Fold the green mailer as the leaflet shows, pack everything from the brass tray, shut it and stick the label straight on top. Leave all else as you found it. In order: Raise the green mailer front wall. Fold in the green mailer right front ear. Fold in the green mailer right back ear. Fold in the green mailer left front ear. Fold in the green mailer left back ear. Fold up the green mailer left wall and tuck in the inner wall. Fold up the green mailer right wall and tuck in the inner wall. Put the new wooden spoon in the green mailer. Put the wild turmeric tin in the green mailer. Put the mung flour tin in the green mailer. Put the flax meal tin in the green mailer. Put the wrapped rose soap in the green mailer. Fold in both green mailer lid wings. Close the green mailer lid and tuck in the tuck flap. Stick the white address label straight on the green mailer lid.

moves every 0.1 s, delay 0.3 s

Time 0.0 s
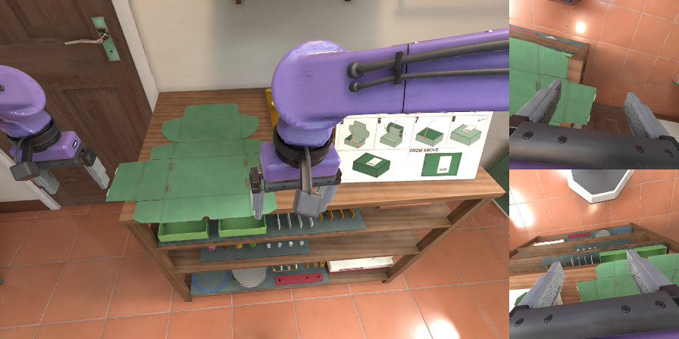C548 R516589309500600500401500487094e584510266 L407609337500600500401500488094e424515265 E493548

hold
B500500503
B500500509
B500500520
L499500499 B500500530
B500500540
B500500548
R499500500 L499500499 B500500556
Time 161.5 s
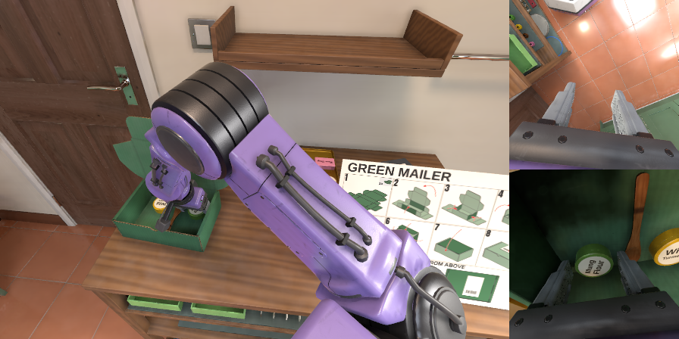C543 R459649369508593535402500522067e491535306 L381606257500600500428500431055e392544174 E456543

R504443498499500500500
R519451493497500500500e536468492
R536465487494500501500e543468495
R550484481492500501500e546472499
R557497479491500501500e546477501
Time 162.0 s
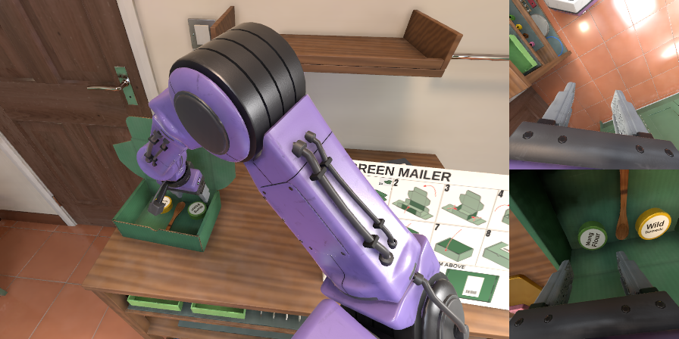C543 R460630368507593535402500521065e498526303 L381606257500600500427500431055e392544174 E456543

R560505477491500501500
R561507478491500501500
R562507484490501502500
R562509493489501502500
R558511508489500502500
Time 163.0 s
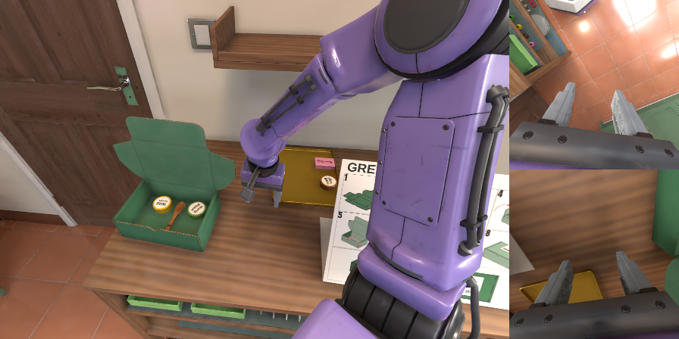C543 R509629361501600508402499522065e541512309 L381606257500600500428500431055e392544174 E456543

R554509536499505499500e515514516
R556506534500506499500e505510511
R556505532500507499500e498508510
R556504532500507499500e499510512
R555504531501506499500e503513514
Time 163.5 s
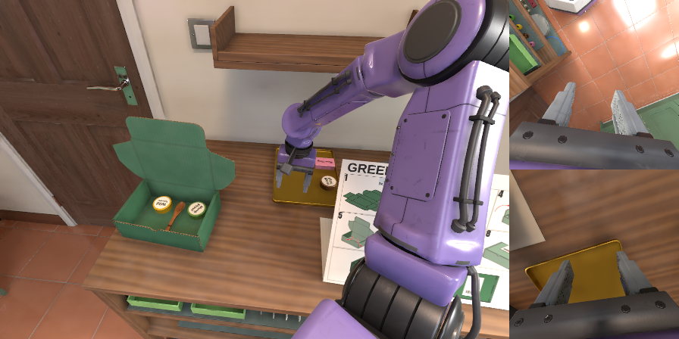C543 R532634379499600500403500526065e555521322 L381607257500600500428500431055e392544174 E456543

R552504529501506500500
R544504524501505500500
R534503518501504499500
R520501510
R508500504500501499500
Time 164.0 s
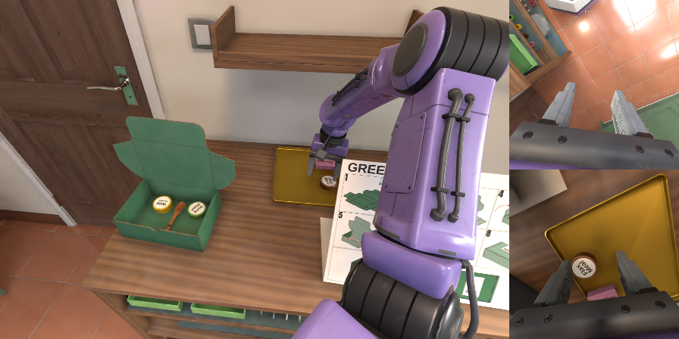C543 R557636393499600500407500536065e557527327 L381606257500600500427500431055e392544174 E456543

hold
hold
hold
R500514501500500500513
R500527501
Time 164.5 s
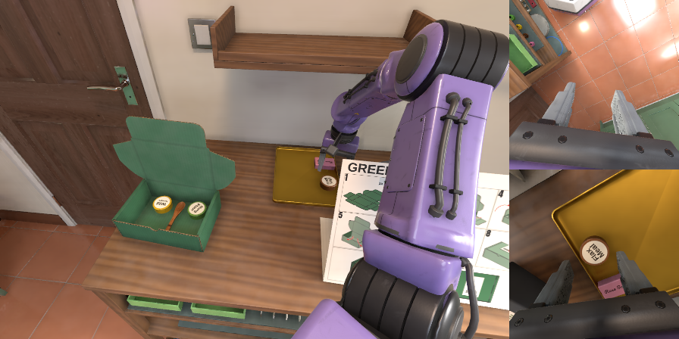C543 R564637396500600500408500538065e561530330 L381606257500600500428500431055e392544174 E456543

R500534500
R500529500
R500518499
hold
hold
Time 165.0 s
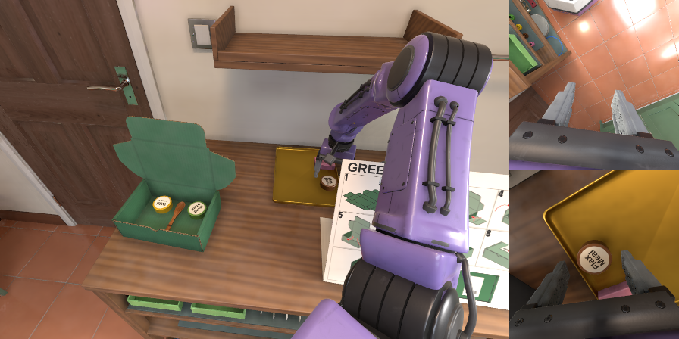C543 R564644397500600499408500538078e561534333 L381606257500600500427500431055e392544174 E456543

hold
hold
R500500501500500500460
R500500500500500500460
R500500500500500500460
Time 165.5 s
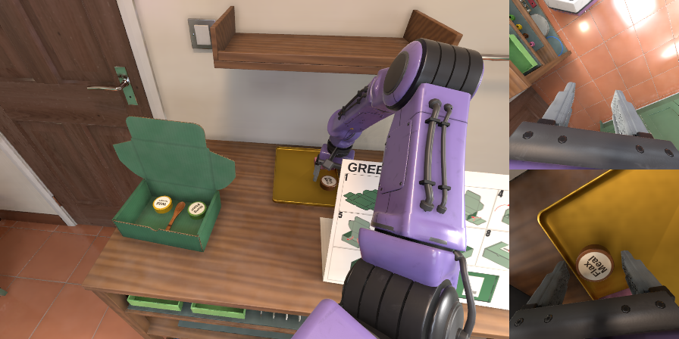C543 R564649396500600500408500538078e561536335 L381606257500600500428500431055e392544174 E456543

R500500500500500500490
R500500500500500500490
R500500500500500500490
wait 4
R498483499
R493468496
R478461488501498500500
R462468479500495500500
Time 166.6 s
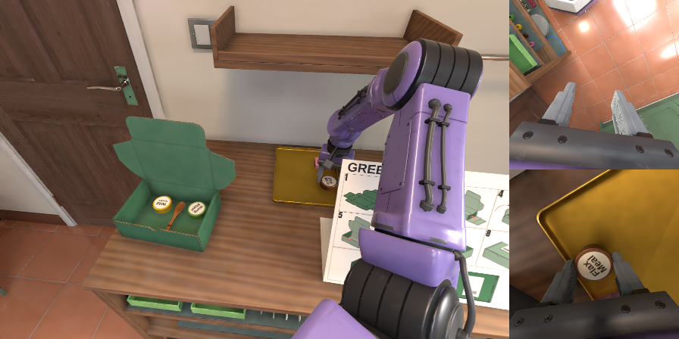C543 R563649397500600500408500538053e561537335 L381606257500600500427500431055e392544174 E456543

R450480472500494500500e480475480
R445490470499493500500
R443496468499493500500
R443496468499493501500
R444495465499494501500
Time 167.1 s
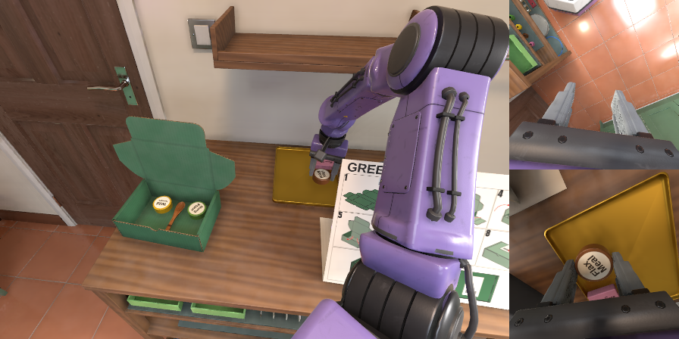C543 R552635391500600501406500534053e555525327 L381606257500600500428500431055e392544175 E456543

R446493463500494501500
R448491460500495500500
R450489458e479485474
R452488456
R451487457
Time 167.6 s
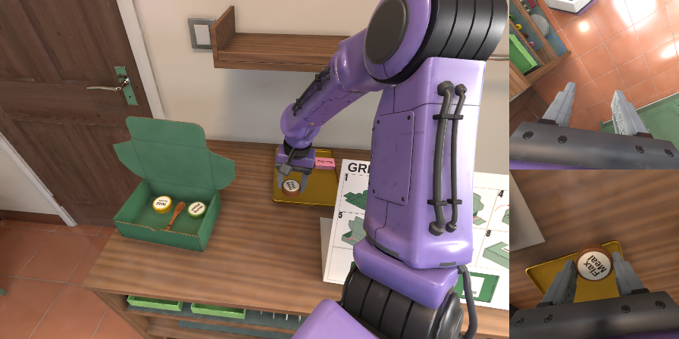C543 R526633375500600500403500524053e542518319 L381606257500600500428500431055e392544174 E456543

R447489465
R442490475
R437493487
R435496496
R433498502
